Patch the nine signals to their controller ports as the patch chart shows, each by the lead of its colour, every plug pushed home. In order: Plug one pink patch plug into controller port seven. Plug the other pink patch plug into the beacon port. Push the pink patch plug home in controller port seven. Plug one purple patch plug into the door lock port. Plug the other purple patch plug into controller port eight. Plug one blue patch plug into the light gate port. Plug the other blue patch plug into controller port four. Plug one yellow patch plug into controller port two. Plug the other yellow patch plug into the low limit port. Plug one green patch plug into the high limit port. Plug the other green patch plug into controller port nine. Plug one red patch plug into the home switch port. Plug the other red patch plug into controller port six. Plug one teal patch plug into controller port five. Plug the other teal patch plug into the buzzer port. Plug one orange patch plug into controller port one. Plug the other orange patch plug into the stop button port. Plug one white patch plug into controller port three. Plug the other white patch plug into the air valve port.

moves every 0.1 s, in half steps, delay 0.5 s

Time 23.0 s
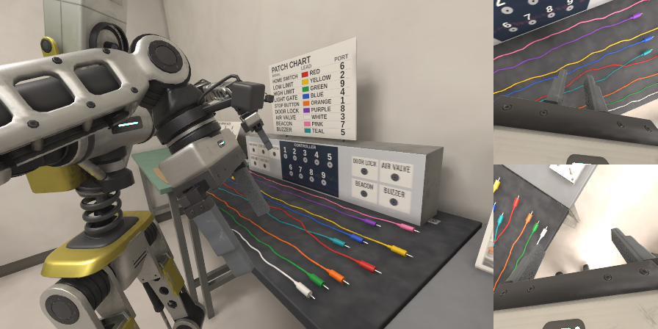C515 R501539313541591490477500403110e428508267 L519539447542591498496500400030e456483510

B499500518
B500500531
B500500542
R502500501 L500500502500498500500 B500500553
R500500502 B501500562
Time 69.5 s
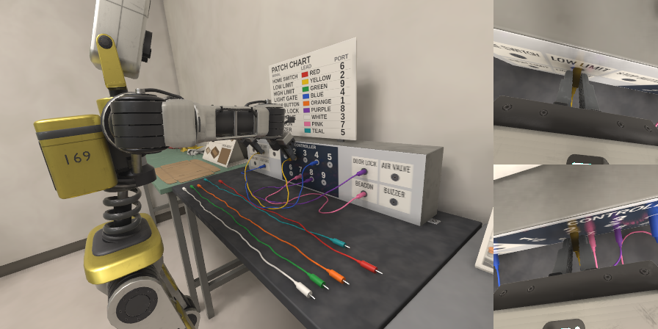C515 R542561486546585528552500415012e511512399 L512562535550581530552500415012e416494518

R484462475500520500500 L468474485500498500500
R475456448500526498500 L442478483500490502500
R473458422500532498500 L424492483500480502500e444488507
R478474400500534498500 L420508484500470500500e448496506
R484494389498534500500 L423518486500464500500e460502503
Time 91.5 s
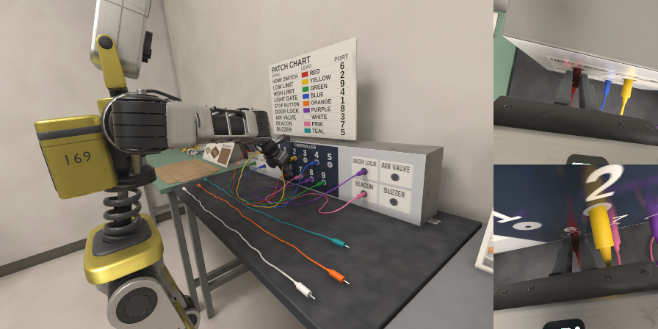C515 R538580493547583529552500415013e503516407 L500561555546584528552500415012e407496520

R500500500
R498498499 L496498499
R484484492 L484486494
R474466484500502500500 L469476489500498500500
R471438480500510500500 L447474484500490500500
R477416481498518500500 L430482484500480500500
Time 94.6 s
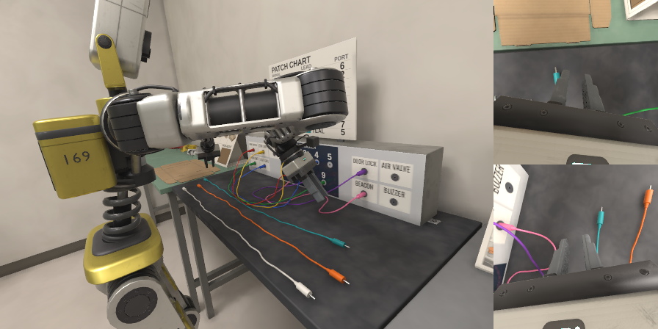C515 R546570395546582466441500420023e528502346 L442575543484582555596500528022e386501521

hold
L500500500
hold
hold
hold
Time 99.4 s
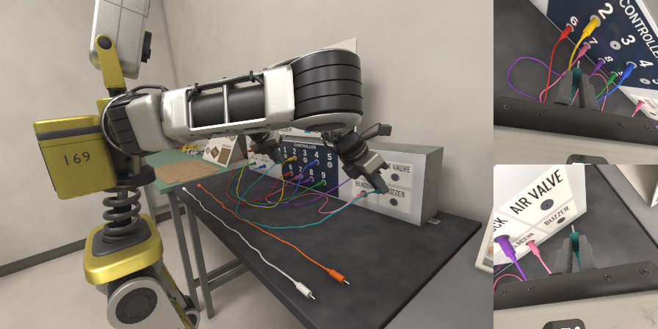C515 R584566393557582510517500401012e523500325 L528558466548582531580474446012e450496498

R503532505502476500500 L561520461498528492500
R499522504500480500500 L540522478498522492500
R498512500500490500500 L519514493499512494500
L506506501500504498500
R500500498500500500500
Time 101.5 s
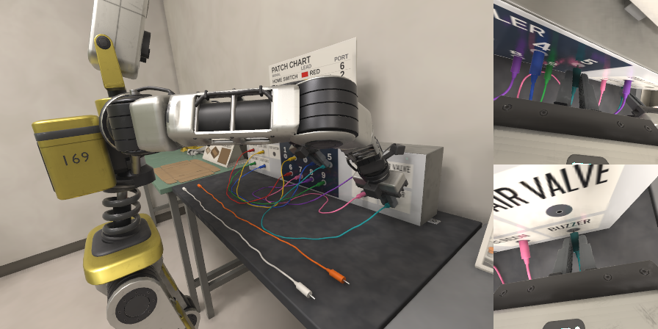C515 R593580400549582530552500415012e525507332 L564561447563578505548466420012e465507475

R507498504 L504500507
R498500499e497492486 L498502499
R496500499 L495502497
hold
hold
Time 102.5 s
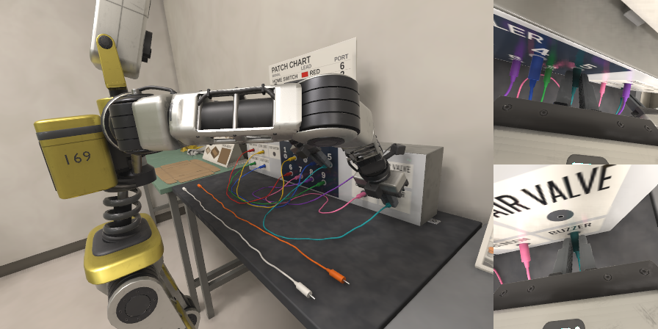C515 R594580401550581530552500414012e526506332 L565561448564577506549466420012e465507475

R483490490 L484482504
R468478479500502500500 L469464507500498500500
R453476466500510500500 L445456517500490502500
R444478456500518500500 L423456529501480506500
R446484453500526500500 L407470541500474508500
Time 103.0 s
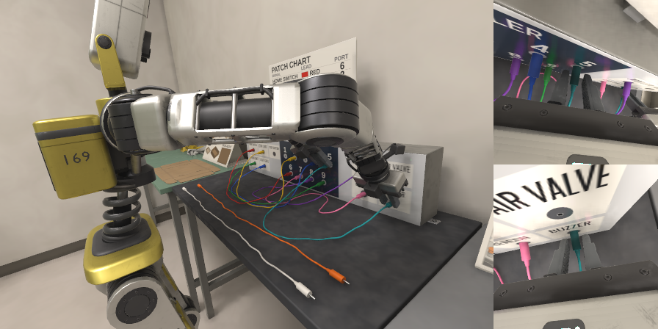C515 R593580400550581530552500414022e525506332 L565561447563577506549466419022e465507474

R451490458500532502500 L400486548500468508500
R458498463499534502500 L398504555502466510500
R463502466498534500500 L400514557502466510500
R465502465500534500500 L401522559502466510500
R465502465500534500500 L401528559502464510500
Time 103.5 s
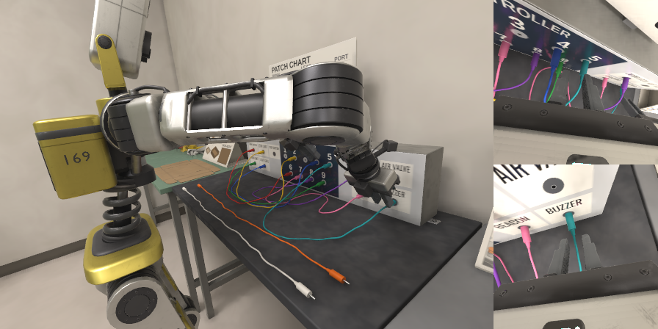C515 R585576395551581528547500412022e522503321 L556554450562578509553467422022e460499485

R465504465500534500500 L401530559502464510500
R465506465500534500500e497498497 L403532558502466510500e459500534
R465506465500532502500 L403532558502466510500e455500535
R465506467500532502500 L401532559502466510500
R463508466498534500500 L400534557502466510500
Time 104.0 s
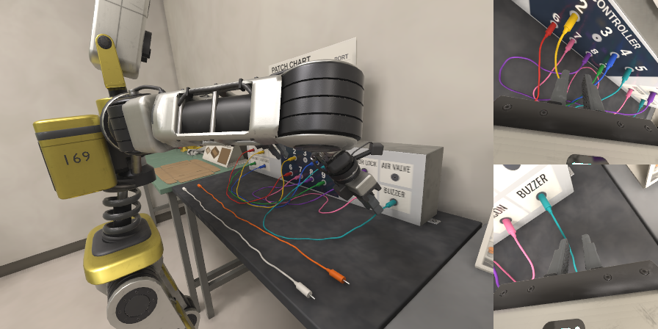C515 R572574383557581510517500401022e518504314 L527553465550582529577473443022e448494499

R463508466498534500500 L400534557502464510500
R463510466500534500500 L400532557502464510500
R463510466500534500500 L402530554502466510500
R463510466500532502500 L400530555502466510500
R463510466500532502500 L400530555502466510500
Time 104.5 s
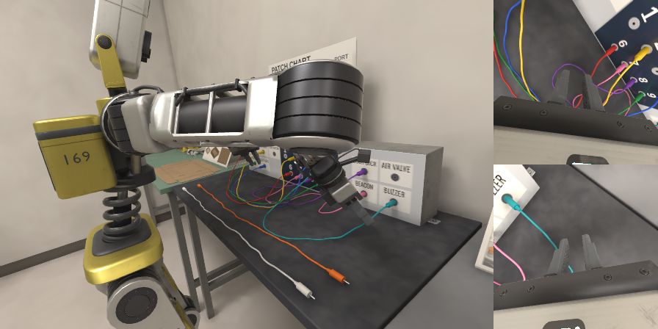C515 R563575374557582492486501401022e517504312 L500561481532584543593480469022e437494509

R463510466498534500500 L402530554502466510500
R463510466498534500500 L401530552502466510500e434510516
R464508468500534500500 L401528552502466508500e427506513
R461510466500534500500 L403528552502466508500
R464510470500532500500 L408528546502466508500
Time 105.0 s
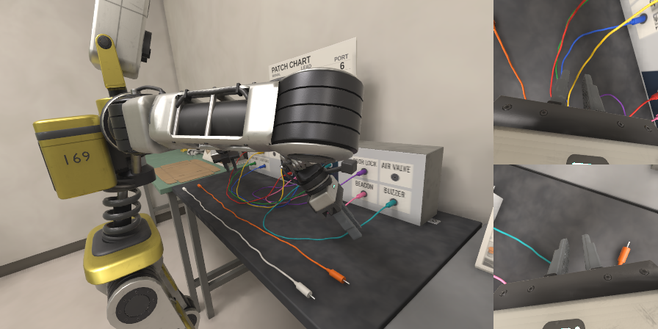C515 R553578365552582475456501410022e517506312 L474569496510585552599488500022e421498517

R467508473500532502500 L416524543502468510500
R474506477500530502500 L434518534502472508500
R482504484498524500500 L454512523501476506500
R490504492500514500500 L476506512501486504500
L493502504
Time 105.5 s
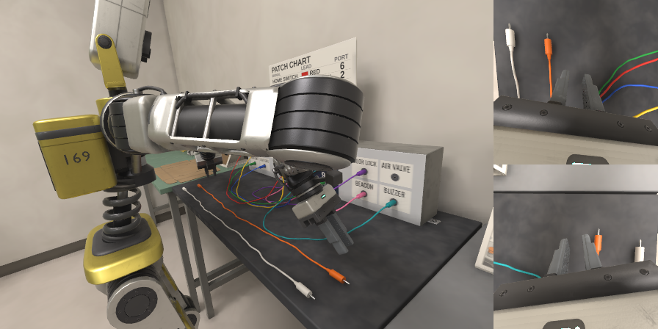C515 R542580356541582460430500429022e516508311 L447577510487584553595495531022e402502521

hold
hold
hold
hold
hold
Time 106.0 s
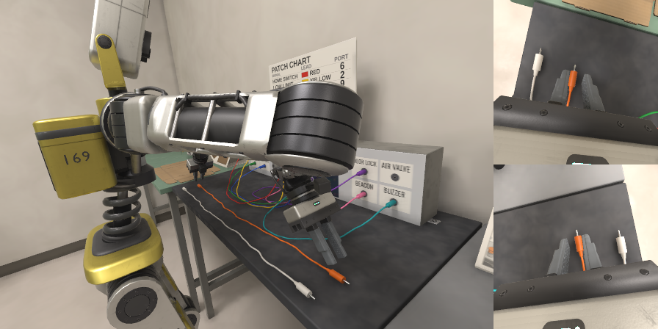C515 R536582350531582451415500447022e516509311 L432582518470582549585500552022e391504521

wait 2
R500514500 L502516500500498500500
R500530500500502500500 L502532500
R500536500 L500536500500498500500
R500532500e508506515 L500532500
R500524500 L500524498
R500516502 L500516500
L500508500
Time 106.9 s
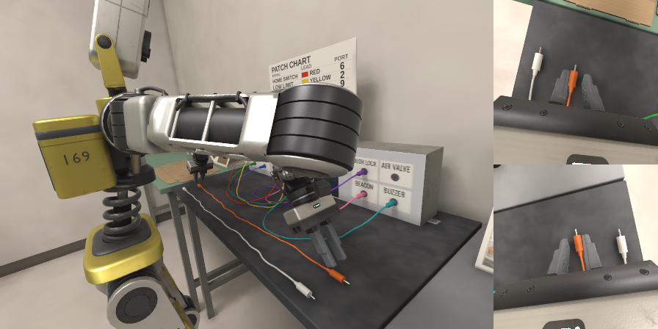C515 R536584350530582452415500447022e516509311 L432584518470582549585500553022e392505521

R500502500
hold
R500500500500500500478 L500500500500500500478
hold
hold
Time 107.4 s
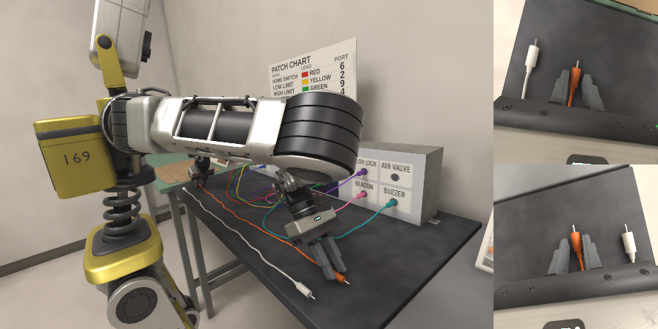C515 R536591350530582451415500448022e517511314 L432591518469582548585500553022e395507521

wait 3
R498480511502490500500 L505488497500508498500
R495458524506482499500 L513474493499518494500
R491440541510476498500 L520460489498526490500
R490432560512472497500 L528452487497530488500
R490434578510470498500 L538450487497530488500
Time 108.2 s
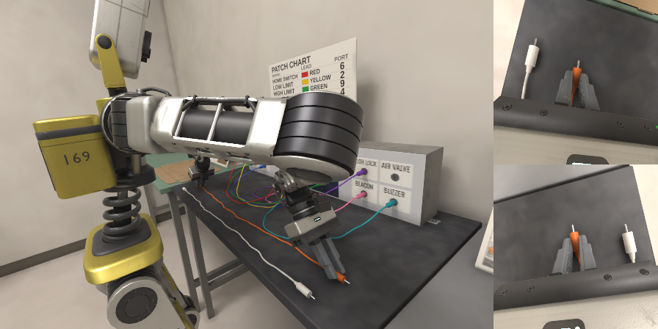C515 R536591350530582451415500448013e517511314 L432591518470582548585500553012e395508521

R491442593510470498500 L546452487498530490500
R492454603512470497500 L555456489498530490500e500478500
R492464607512470497500e532484564 L559462490497530488500e502476501
R493474611512468497500e530484573 L562468491497532488500
R494478612512468497500 L566472493497532488500
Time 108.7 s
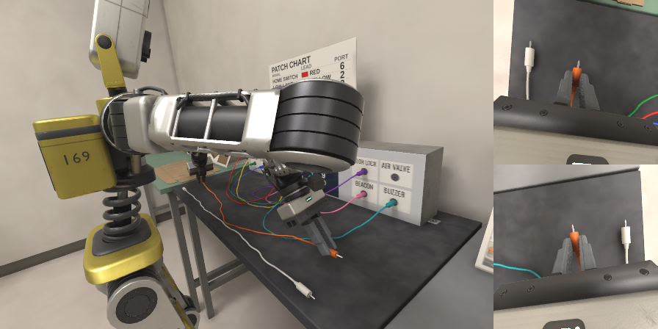C515 R535581357537584461423504436013e517508312 L435584516481584551591496541013e389505521

R494484614512470497500 L568476492497530488500
R496486614512470497500 L570478494497530488500
R496488614512470497500 L571480495497530488500
R494486614512470499500 L571484495497532488500
R494486614512468499500 L571488495497532486500
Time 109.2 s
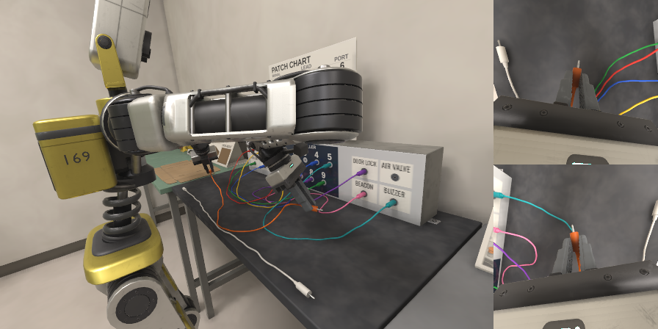C515 R533567387549586484447515417013e524504328 L450572513507586551598486510013e389500521

R494486614514468497500 L571490495497530488500
R494486614514470497500 L571488495497530488500
R492486615512470497500 L571488495497530488500e522492499
R492484615512468497500 L569490496497530488500e522492499
R492486615514468497500 L569490498497532488500e520496499
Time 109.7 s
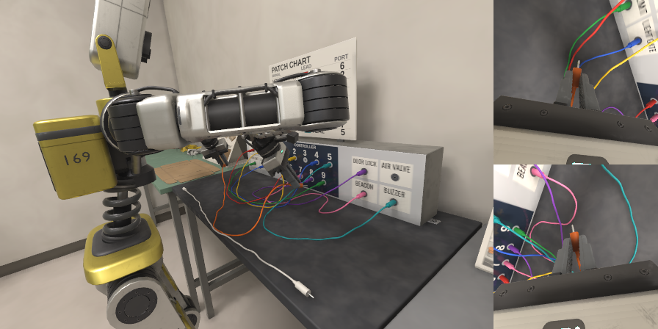C515 R531563417552585507472524407013e528503347 L469566511529585543595476483013e393498521

R494488612514470497500 L569492498497532486500e520500499
R494488612512470497500 L569492498497530486500
R494492614512470497500 L570492500497530488500
R494498612514468497500 L568494500497530488500
R496506606514468497500 L564498501497532488500
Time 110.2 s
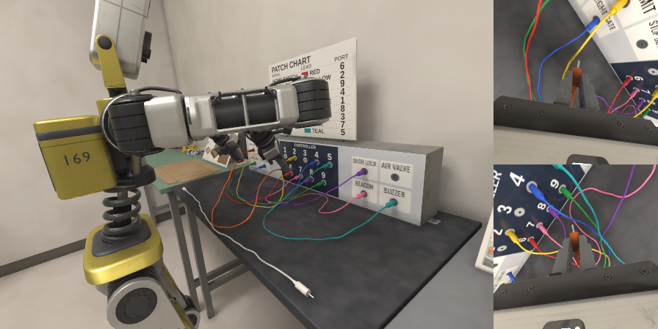C515 R529559449548582530500534406013e527503365 L489563510549582530584465458013e399496521

R497514593512470497500 L557498505497530488500
R498520570512474497500 L543500506498526490500
R501520547510478498500 L530500505498522492500
R503512522506488499500 L515500503501514494500
R501504506502496500500
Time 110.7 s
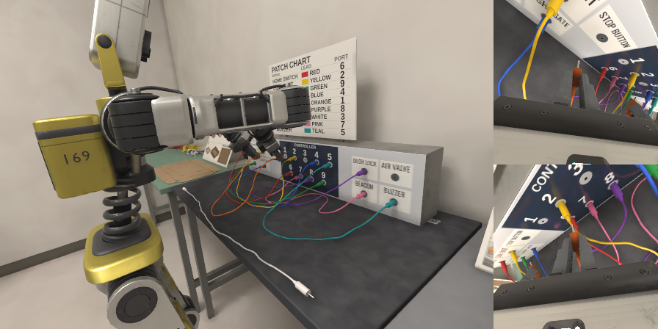C515 R527557479539577551527544414013e522505381 L508561510564576511564456437013e406496520

hold
R501502498
hold
hold
hold
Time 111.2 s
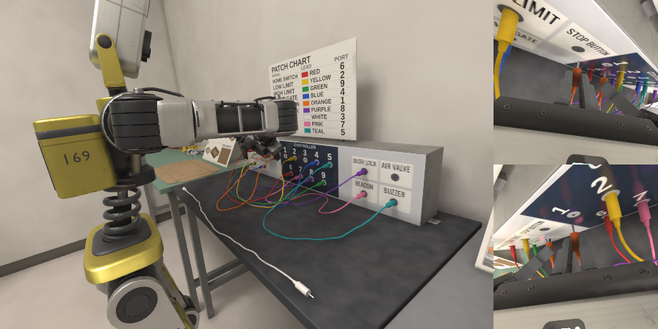C515 R527561496528571565545550426013e518511390 L518561511570571495545450426012e412498520

R500502500
hold
hold
hold
R510500500499498502500 L505500511
R521500501 L511502520498502500500
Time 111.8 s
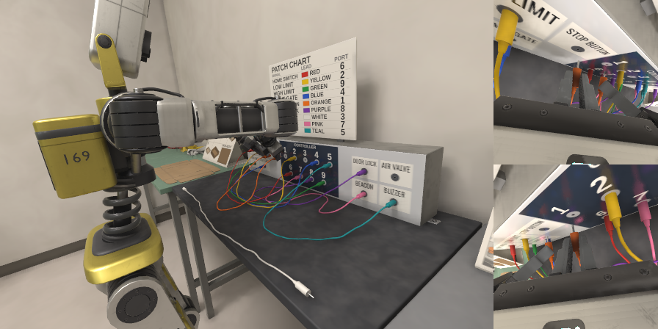C515 R527561496528571565545550426013e518511389 L518561511571571495545450426012e411498520

R522498505 L512502518
R514500507 L513500511500500502500
R512500507 L512498507
R514500507 L514500507
R520500508 L515500513
R527498510 L521500518
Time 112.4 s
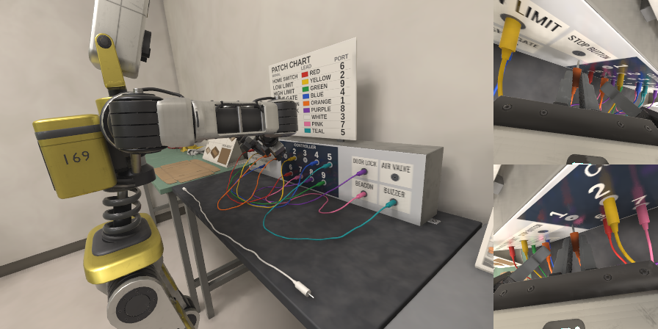C515 R529561496526572565545550426013e518511389 L519561513570571494545450426013e412499520

R531498509 L524500521
R533498509 L522500522
L521500520
hold
hold
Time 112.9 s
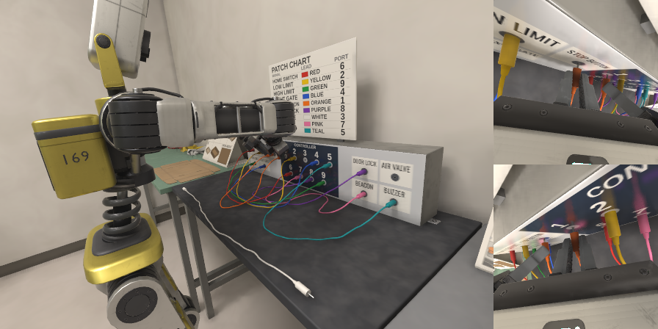C515 R532561498526572565545550426013e517511391 L522561515569572494545450426013e415500519

hold
R511500502 L506500507e500490500
R498502500 L498502499e492484502
R496502499 L497502497
hold
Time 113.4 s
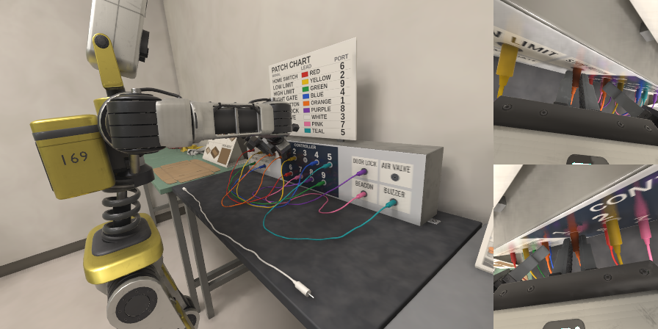C515 R534561499524573564546550427013e516512393 L523561516568573493545450426013e417502518

hold
R496500499499500502510 L497500497498500500510
hold
R500498498500500500500
hold
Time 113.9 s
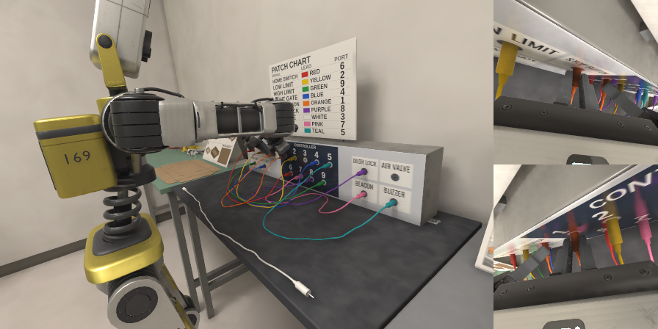C515 R534561499527571565545550426013e516511392 L524561516570571495545450426013e417499519

R501498498 L498498500
R498484484496508501500 L482488500
R498468464494518501500 L461478501
R495458437490524502500 L437476503503490503500
R492458416488528503500 L420486501504480507500
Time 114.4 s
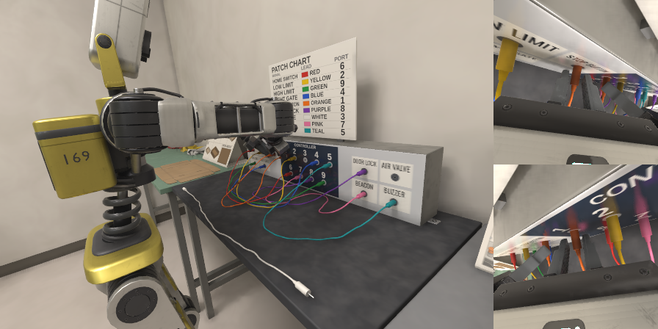C515 R533561499526572565545550426023e516511392 L523562516570571494545450426023e416500519

R492468397488530503500 L416500500502474510500
R492484387488530501500 L416512500501470512500
R491498385488530501500 L420520501503466512500
R491510383486532503500 L424522500503466512500
R491520383486532503500e514486445 L426522501503466512500
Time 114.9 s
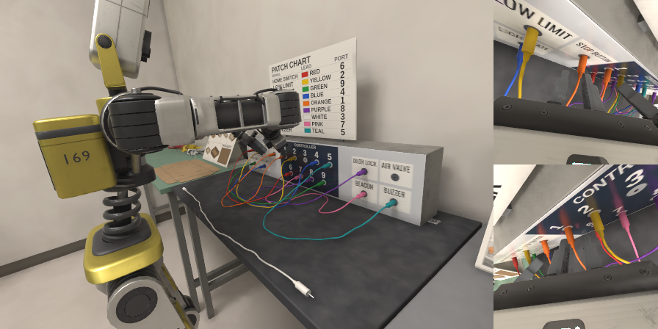C515 R532554489534575556534546418023e519506387 L513558516569573499550452428023e408496520

R491528383486530503500 L426522501503466514500e471504499
R491530385488530503500 L426522499503466514500e477502497
R491532385488532503500 L426522499503468512500e477502497
R489534383486532503500 L423524498501468514500e477510497
R489532383486530503500 L423522498503466514500
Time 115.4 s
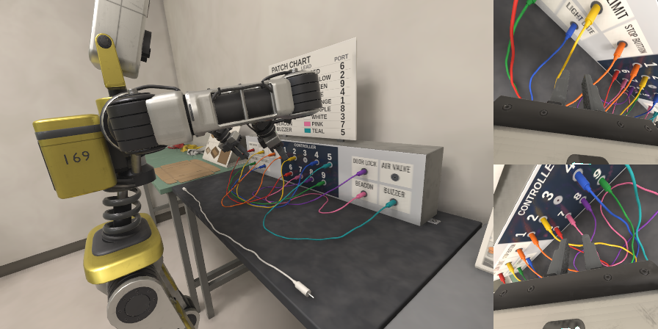C515 R530552458546581537508538408023e526499371 L491561516559579519573459445023e393496521

R489534383486530503500 L423522498503466514500
R489532383486532503500 L425520497503466512500
R487534384486532503500 L423522498503466512500
R487534384486530503500 L423522498503468514500
R487532384488530503500 L423522496503468514500
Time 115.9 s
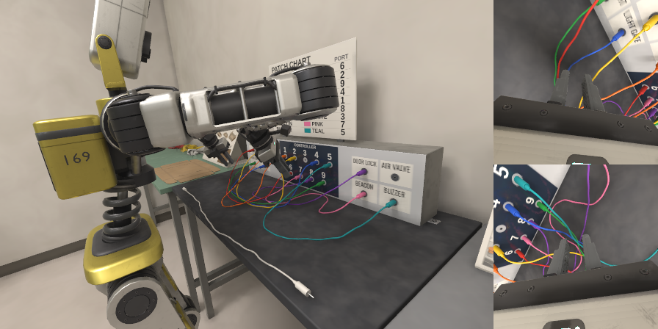C515 R527560428551585515481528406023e528499356 L470567516540584536590470469023e385497520

R487532386488532503500 L423520496503466514500
R487532386486532503500 L421520496503466514500
R487530386486530503500 L423520496503466512500
R485528386488530503500 L422520494503468512500
R483530387488530503500e464506426 L422520494503468514500
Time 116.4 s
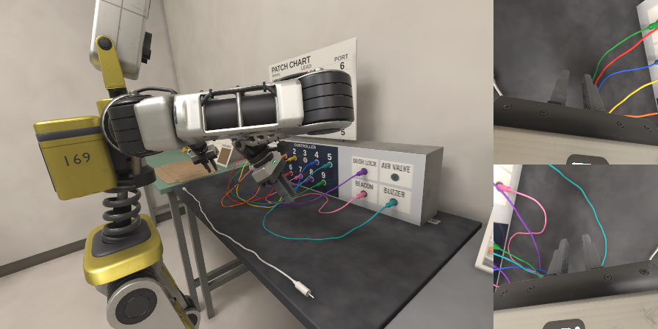C515 R524568397550586491455517413023e527503340 L450573515517586548598481498023e380501520

R485528393488530501500e464502435 L426520493503466514500e484512494
R488524404488530503500 L433518495503466512500
R488518425488528503500 L447514494503470512500
R491512447490522502500 L464506496502478510500
R497508472494512501500 L481504498499486506500
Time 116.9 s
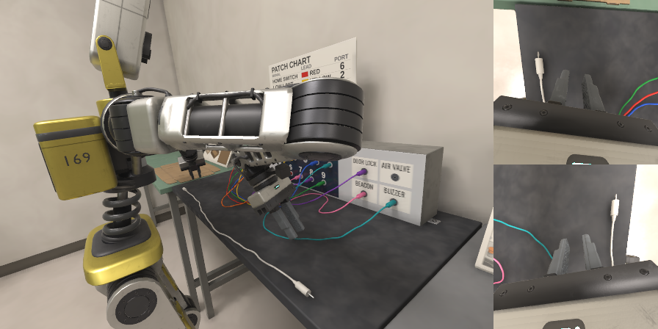C515 R520577366542585469431507428023e521508320 L429578514492585552596492528023e375504519

hold
L500500500500500500500
hold
hold
hold
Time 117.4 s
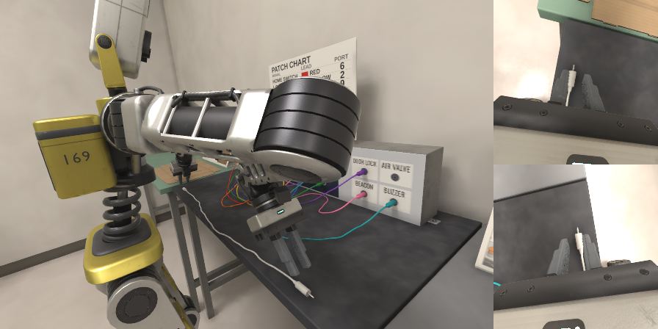C515 R517582345531582452416500446023e513508307 L414582513470582549585500552023e374506518

hold
hold
R499498502
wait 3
R501516498500502500500 L501516498
R501530498 L503532497500502500500
R501536498 L502536500
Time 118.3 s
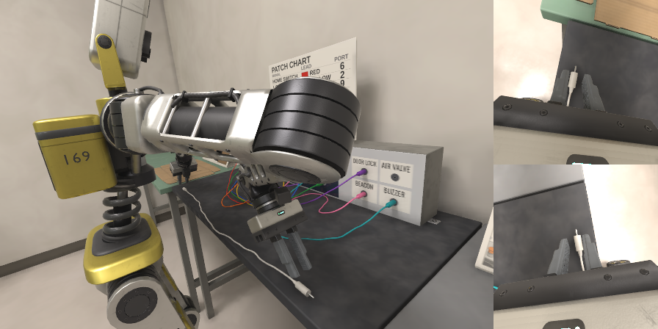C515 R517582345531582451416500446023e512509306 L414582513470582549585500553023e374507518

R500532500 L500532500
R498524500 L500524498
R500516500 L500516500
R500508500 L500508500
hold
R500500500
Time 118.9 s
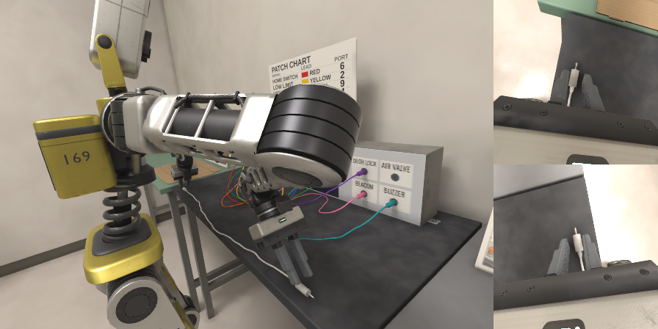C515 R517587345530582451415500447023e514510308 L415587513470582549585500552023e377508519

R500500500500500500477 L500500500500500500477
hold
hold
hold
hold
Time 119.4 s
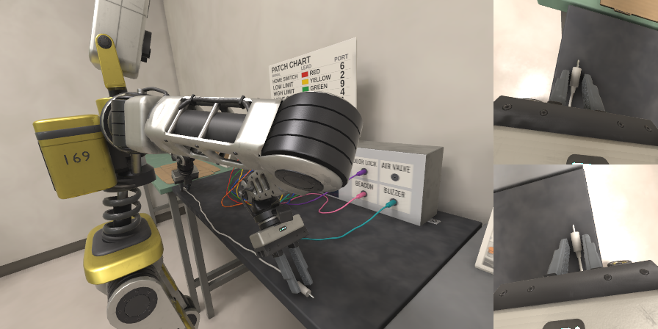C515 R517591345530582451415500447023e514512309 L414591512470582549585500552023e379509519

hold
R504486507500490500500 L515484492500510500500
R512474516500480500500 L534466486500520500500
R524466525502474500500 L557458478500528500500
R537464534500470500500 L577458471500532500500
R547464540500466500500 L593462466500534500500e589488512
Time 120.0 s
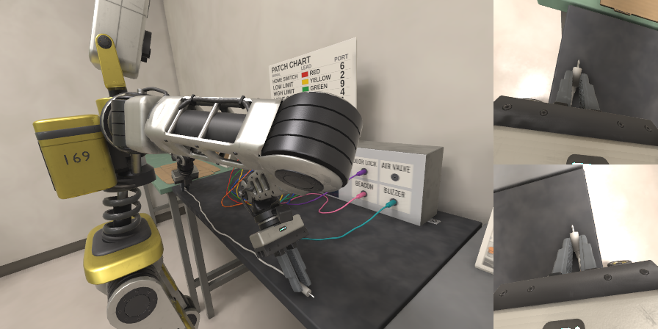C515 R517591345530582451415500447013e514512309 L414591512470582549585500552012e379509519

R553468543500466500500e505482505 L601466466500534500500
R557470542500466500500e505478505 L603470465500534500500
R557472542500466500500 L605472465500534500500
R557476542500466498500 L605476465500534500500
R557476542501466498500 L605476465500534500500
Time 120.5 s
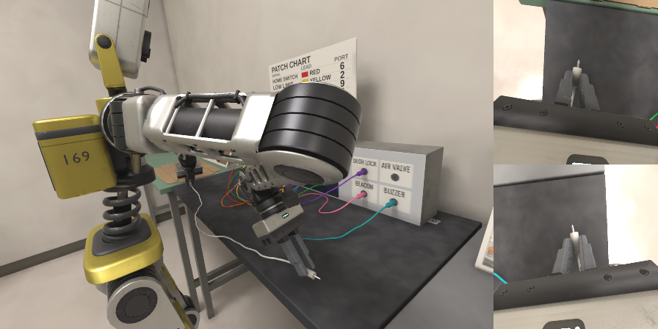C515 R522584350538582458426500433013e514509309 L426583508480582554594500535012e387508521

R560476543502466500500 L607476464500534500500
R559478541500468500500 L607474464500534498500
R559478541500466500500 L607476464498534499500
R558478544500466500500 L605476465500534500500
R557478542500466500500 L604476463500534500500
